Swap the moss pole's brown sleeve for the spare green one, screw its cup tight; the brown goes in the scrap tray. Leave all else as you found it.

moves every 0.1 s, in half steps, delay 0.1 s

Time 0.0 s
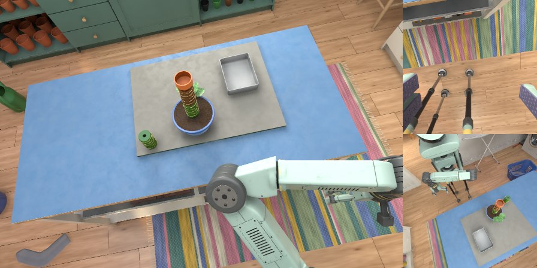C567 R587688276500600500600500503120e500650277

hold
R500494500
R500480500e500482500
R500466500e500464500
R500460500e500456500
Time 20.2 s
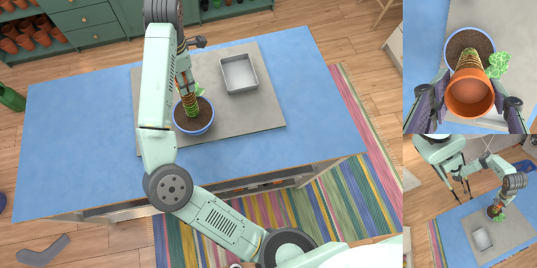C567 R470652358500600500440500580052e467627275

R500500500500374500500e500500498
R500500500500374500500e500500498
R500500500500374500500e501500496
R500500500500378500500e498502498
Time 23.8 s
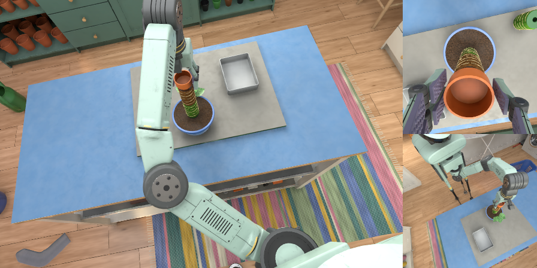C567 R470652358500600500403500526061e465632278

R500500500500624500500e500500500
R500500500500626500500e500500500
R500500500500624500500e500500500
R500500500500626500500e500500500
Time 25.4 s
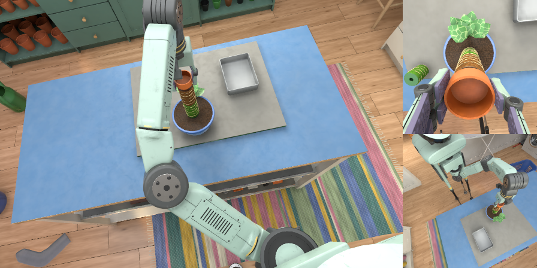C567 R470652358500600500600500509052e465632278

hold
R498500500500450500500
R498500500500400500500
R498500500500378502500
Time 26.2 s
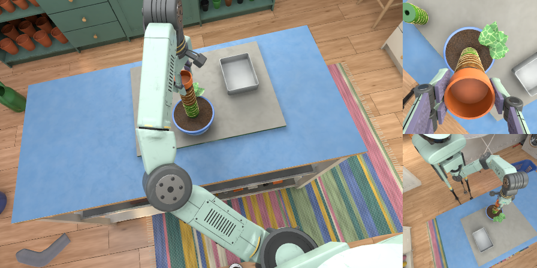C567 R470652358500600500524500597052e467627275

R500500500500376500500e500500500
R500500500500374500500e500502502
R500500500500374500500e500500500
R500500500500374500500e500500500
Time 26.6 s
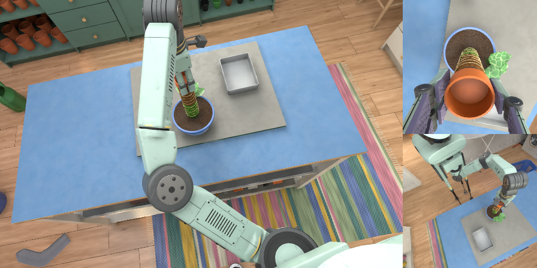C567 R470652358500600500441500581052e467627275

R500500500500372500500e500500500
R500500500500372500500e500500500
R500500500500378500500e500500500
R500500500500376500500e500500500
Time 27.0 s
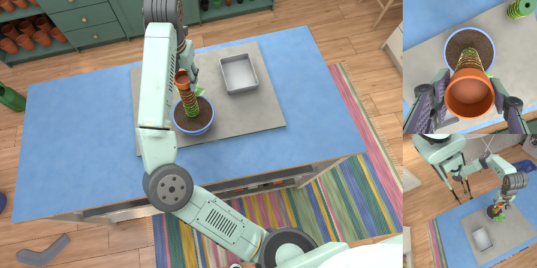C567 R470652358500600500400500503052e467627275

R500500500500376500500e500500500
R500500502500374500500e502500500
R500500502500376500500e502500500
R500500502502376500500e498502500
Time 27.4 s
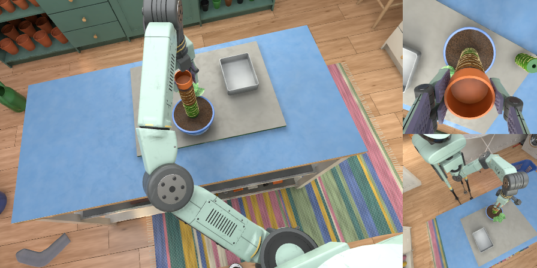C567 R470652358500600500426500433052e467627275

R500500502502372500500e498502500
R500500502500374500500e500502500
R500500502500374500500e500500498
R498500502502372500500e498500498
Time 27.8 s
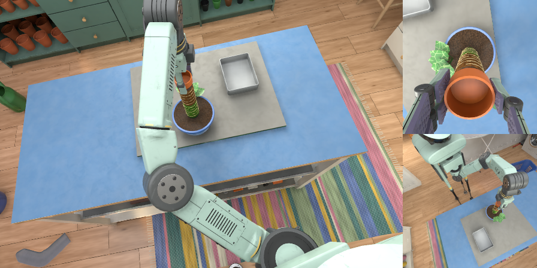C567 R470651358500600500518500402052e467627276

R498500502502374500500e498500498
R498500502500374500500e500500500
R498500500500384500510e498500498
R498500500502424500509
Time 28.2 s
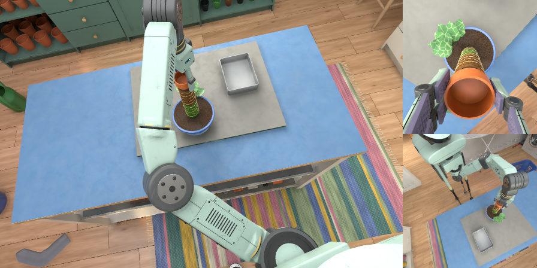C567 R470651358500600500587500451052e467627275

R498500500500470500500
R500500500500494500500
hold
hold
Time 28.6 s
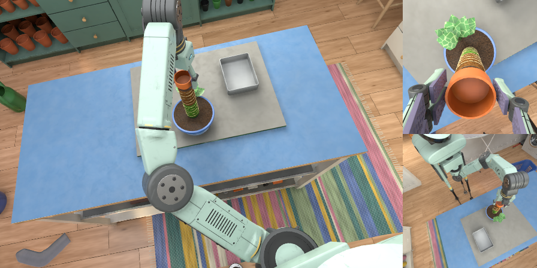C567 R470652358500600500593500463061e467626275

hold
R500500500500550500500
R500500500500600500500
R500500500500624500500
R500500502500626500500
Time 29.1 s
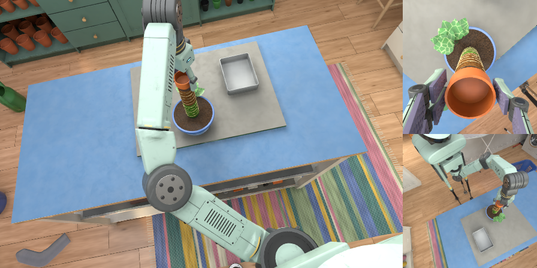C567 R470651358500600500576500435061e466628276

R502500500500626502500
R502500500500624502500
R500500500500626500500e500504502
R500500500500626500500
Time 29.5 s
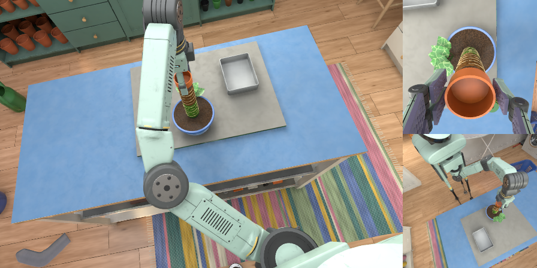C567 R470651358500600500484500401061e465632278

R498500500500624500500e500498498
R500500500500626500500e500496498
R500500500500624500500e500496498
R500500500500626500500e500500500
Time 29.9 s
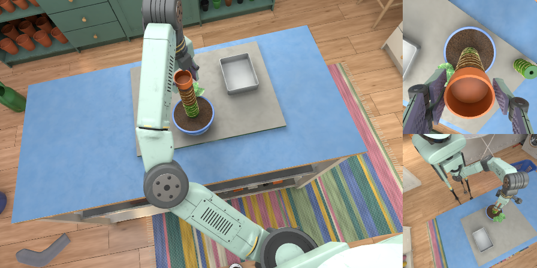C567 R470651358500600500414500450061e465632278

R500500500500626500500e500500500
R500500500500626500500e500500498
R500500500500624500500e500500498
R500500500500624500500e500500500
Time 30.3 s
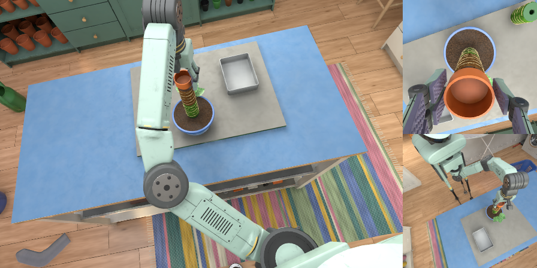C567 R470651358500600500403500525061e465632278

R500500500500626500500e500500500
R500500500500624500500e500500500
R500500500500624500500e500500500
R500500500500624500500e500500500
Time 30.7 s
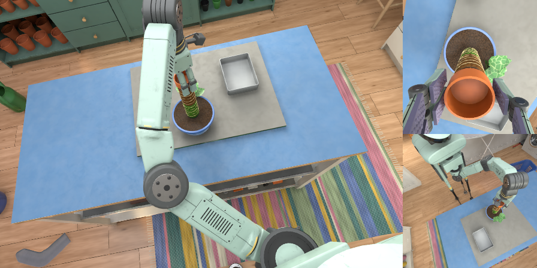C567 R470652358500600500459500591061e465632278

R500500500500626500500e500500500
R500500500500626500500e500500500
R500500500500622500500e502500500
R500500500500626500500e502500500
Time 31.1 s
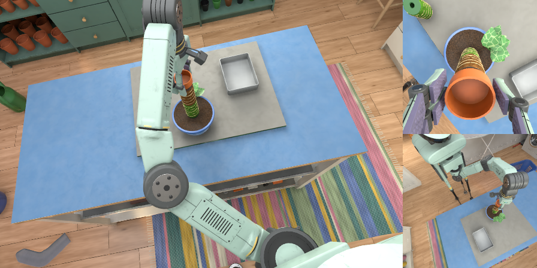C567 R470651358500600500555500583061e465632278

R500500500500626500500e500500500
R502500500500616500486e500498500
R500500500500576500500
hold
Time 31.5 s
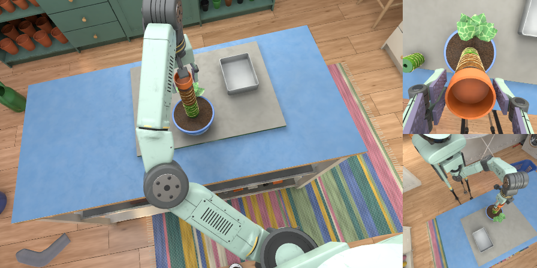C567 R470651358500600500597500522060e465632278

R500500500500504500500
hold
hold
R498500500500452500500
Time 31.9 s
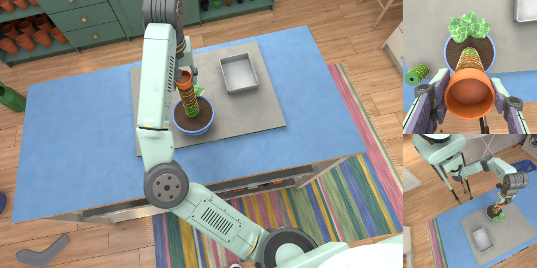C567 R470651358500600500600500509052e465632278

R498500500500406500500
R500500500500386500500
R500498500500380500500
R500498500500382500500
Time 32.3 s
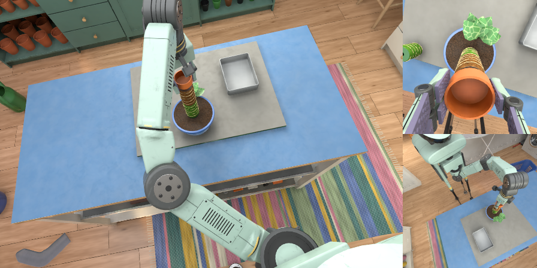C567 R470651358500600500575500566052e466629276

R500498500500380500500
R500498500500384500500e505492497
R500498500500382500500e500500500
R500498500500382500500e500502502
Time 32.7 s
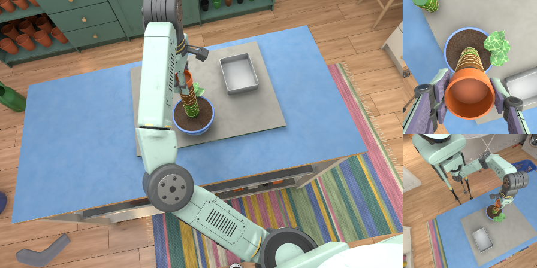C567 R470651358500600500501500600052e467627275

R500498500500380500500e500500500
R500498500500382500500e500500500
R500498500500380500500e500500500
R500498500500384500500e502500500
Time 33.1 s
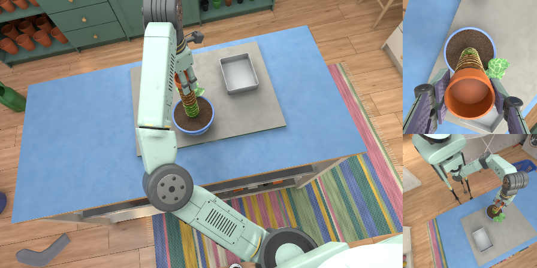C567 R470651358500600500425500566052e467627275

R500496500500384500500e502500500
R500496500500380500500e502500500
R500496500500388500500e500500500
R500500500500428500500
